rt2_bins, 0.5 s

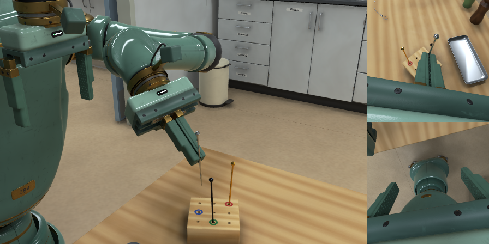R 407 -66 209, 0 0 -100, 0 -100 0, 110. L 585 33 129, 77 -23 -60, -38 -91 -14, 1. Camera 876 -425 430, -51 75 -41, 83 55 -2

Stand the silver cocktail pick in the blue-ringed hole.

0 128 128 128 128 128 128 0 126 126 108 99 124 135 255
